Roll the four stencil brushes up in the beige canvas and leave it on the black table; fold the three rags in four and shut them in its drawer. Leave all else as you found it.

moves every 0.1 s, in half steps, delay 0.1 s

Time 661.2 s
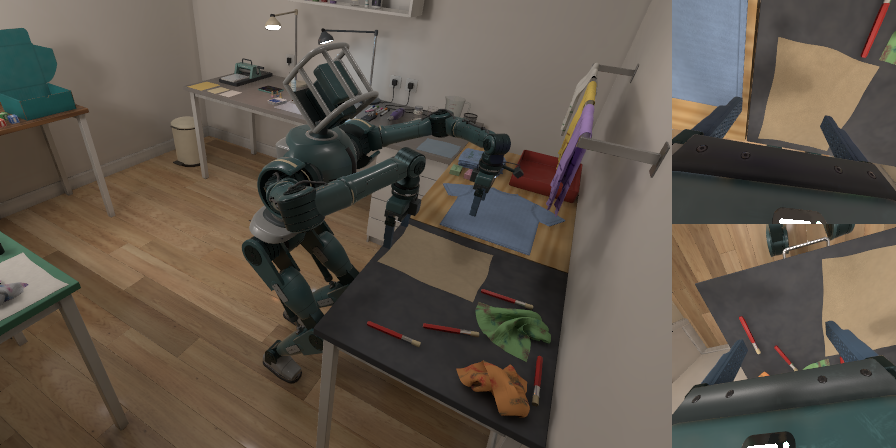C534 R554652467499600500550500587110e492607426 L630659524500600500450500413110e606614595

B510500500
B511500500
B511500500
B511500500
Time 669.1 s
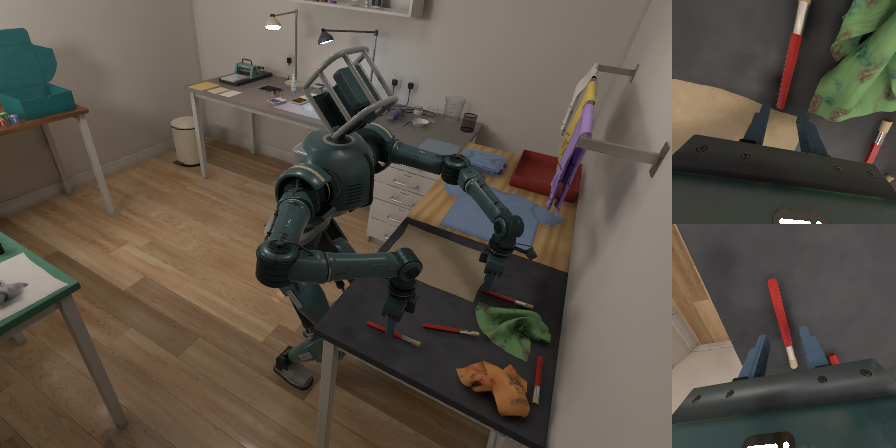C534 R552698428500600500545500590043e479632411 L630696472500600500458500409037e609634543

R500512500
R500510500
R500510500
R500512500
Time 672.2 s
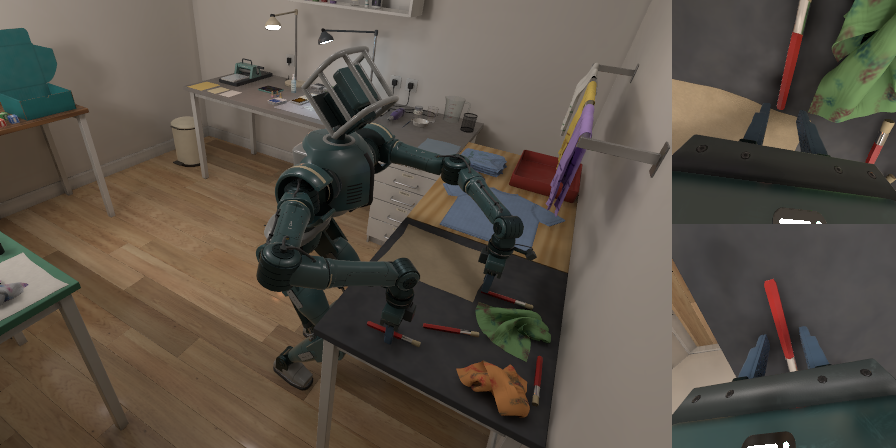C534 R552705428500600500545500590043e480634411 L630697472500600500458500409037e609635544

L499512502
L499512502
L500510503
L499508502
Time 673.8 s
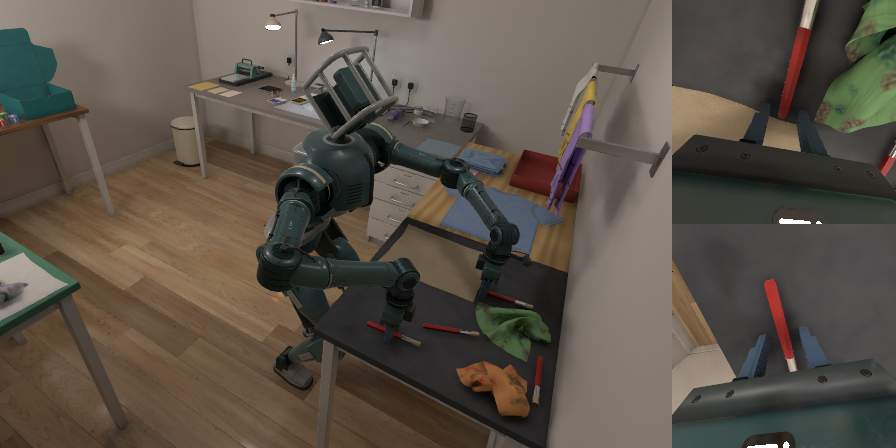C534 R552705428500600500545500590043e480634411 L630703472500600500459500409037e609638544

hold
L500504500
hold
L500504500
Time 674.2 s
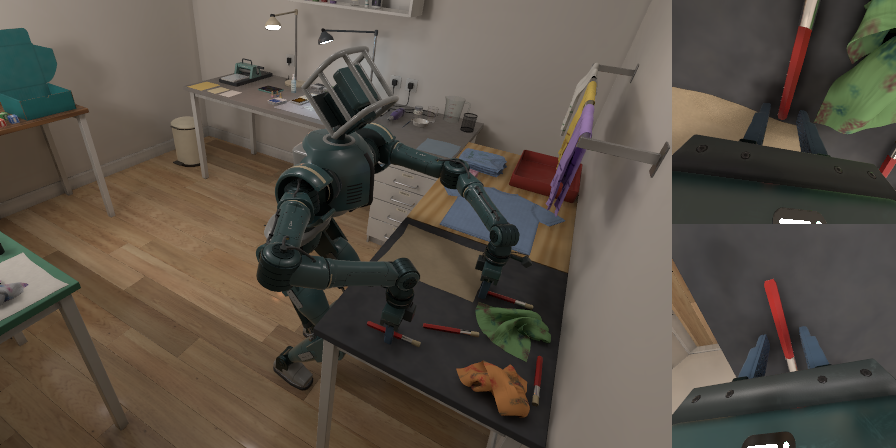C534 R552705428500600500545500590043e480634411 L630704472500600500459500409037e609639544

hold
L500504500
L500500500
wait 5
R500500500500500500460 L501500498500500500462
R500498500500500500460 L504500498
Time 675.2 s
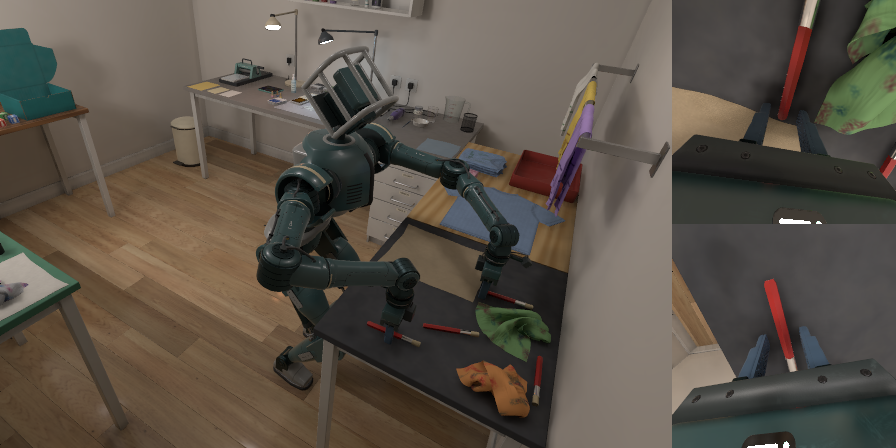C534 R552705428500600500545500590042e480634411 L630704472500600500459500409037e609639544

R500498500500500500460
R500500500500500500467
hold
hold
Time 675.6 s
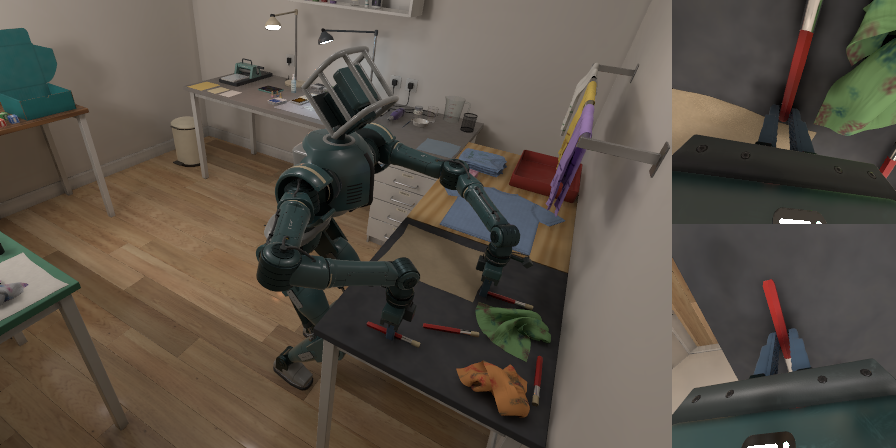C534 R552705428500600500545500590015e480633411 L630704472500600500459500409015e609639543

hold
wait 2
R502476504500504500500 L500474503
R507452510500510500500 L501448506500504500500
R514442518500518500500 L503428510499508502500
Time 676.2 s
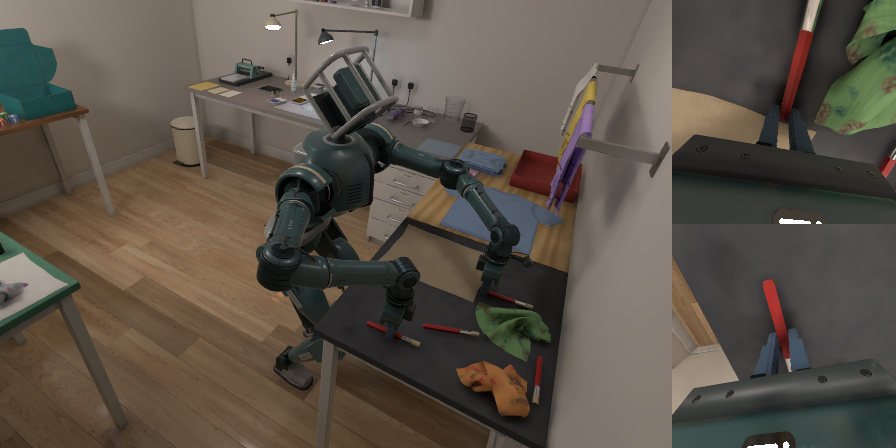C534 R552700429500600500548500588015e480632411 L630699473500600500457500409014e610636545

R521446522500524500500 L504428515499514502500
R525466528500528500500 L504454518500522500500
R528490533500532500500 L505484521500530500500
R533500536500534500500 L506500522502534501500
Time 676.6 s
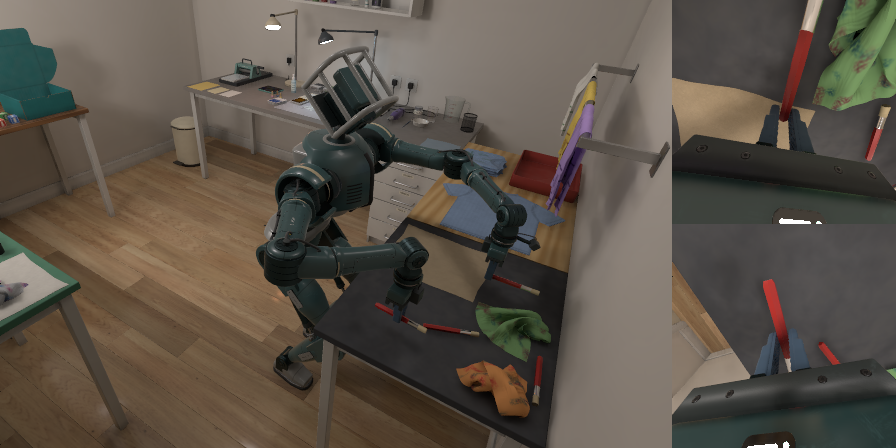C534 R557692434500600500562500578015e487629411 L631689476500600499446500416014e612631549

R537500541500534500500 L508500523500534500500e512494521
R539500545501534498500 L507500525500534500500e512492528
R544500549501534498500 L509500529500534500500e513496529
R546500553502534501500e567486513 L509500531500534500500e515498531
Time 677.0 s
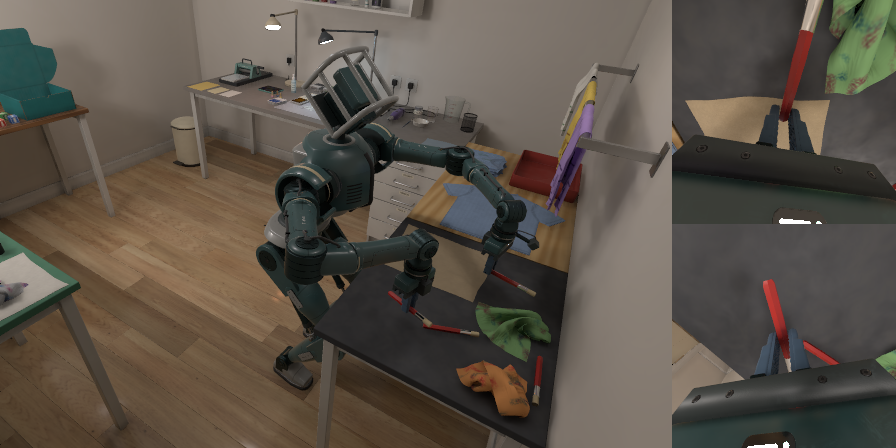C534 R566692444500600500582500557015e499628412 L633688482500600500424499435014e615630555

R547500554500534500500e567486516 L513500534500534500500
R550500558501532498500e571492521 L514500535500534500500
R551500559501532498500e573496525 L513500537500534500500
R550500561500534500500e572494530 L514500539500534500500
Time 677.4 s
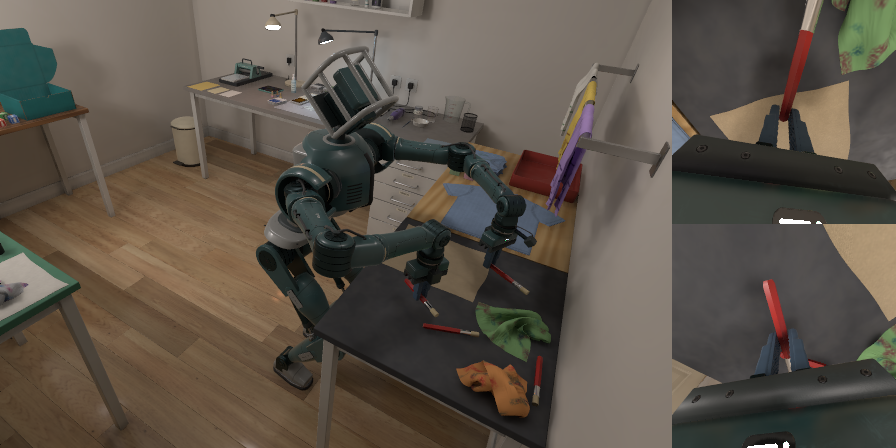C534 R577692457500600500594500535015e515625416 L636688490500600500410500457014e618630563

R552500562500534500500e571494534 L516500543500534500500
R553500563501534498500e568492539 L517498544500534500500
R552500562501534498500e566494542 L519498546500534500500
R550500561501534498500e561502542 L519500548500534500500
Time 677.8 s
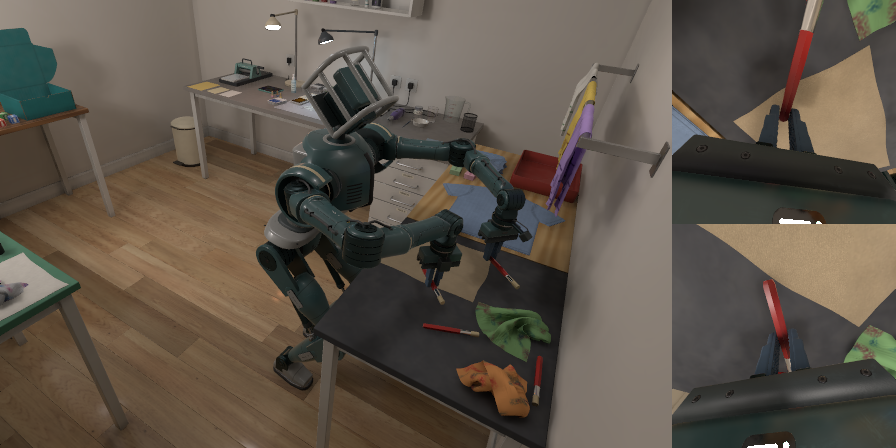C534 R588693470500600500600500509015e530624425 L639688499500600499402500482014e621630572

R549500562501534498500e561502546 L521500552500534500500
R549500562500534500500 L522502555502534501500
R546500560500532500500 L524502556502534501500
R542500558501532498500 L525500558500534500500
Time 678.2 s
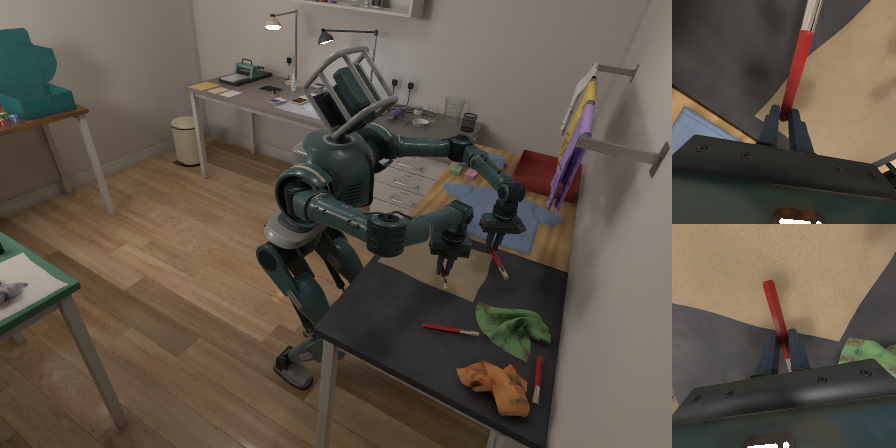C534 R598692482499600500599501486015e543624436 L644688510499600500400499505014e622631583

R541500556501534498500 L524500559500534500500
R537500554500534500500 L526500563500534500500
R534504552500532500500 L527500566500534500500e496496554
R529514545500526500500 L524500562500532500500
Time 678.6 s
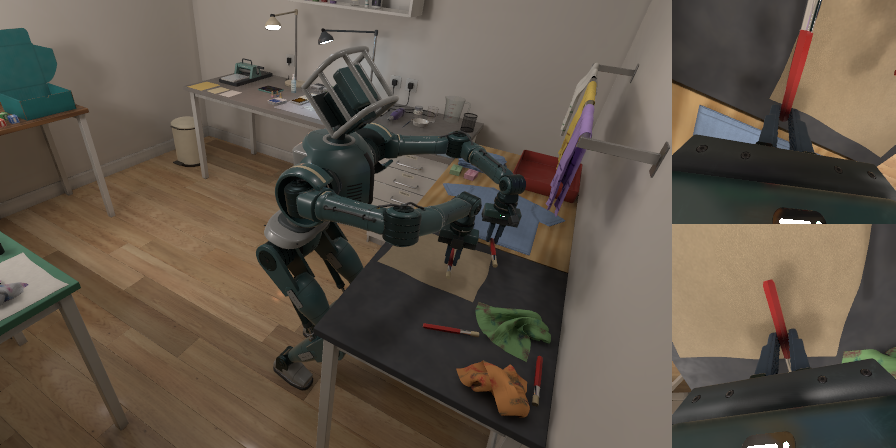C534 R606693494499600500592501462015e552625447 L649689523499600500405499530014e622631595

R523526536501520498500 L522498555501528498500
R516532526500512497500 L520500544501522498500
R510532517498506499500 L514500532500516500500
R505520506500502500500 L507500517500508500500
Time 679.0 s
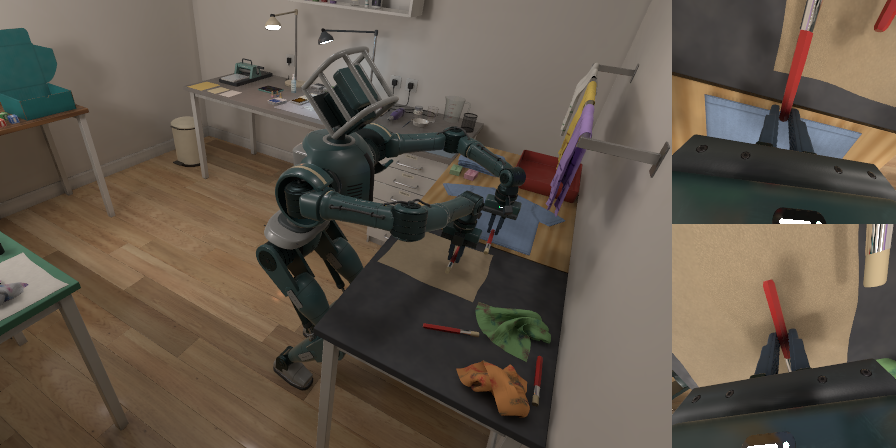C534 R611699502500600500586500450015e556629453 L654688535500600500413500549014e621632602

R502508501
L500500500500500500500
hold
L500500500
